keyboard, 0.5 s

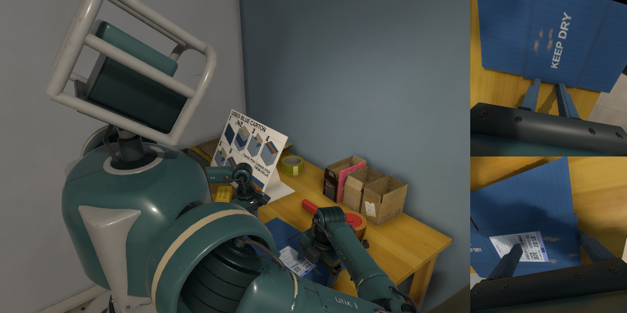R 175 713 634, -10 98 15, 57 18 -80, 100. L 3 739 865, 8 99 -11, -82 0 -58, 30. Base. Camera 756, -3 46 88, 100 7 0

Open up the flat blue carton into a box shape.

R> d1 f15 s2 i1 x1 L> a1 r3
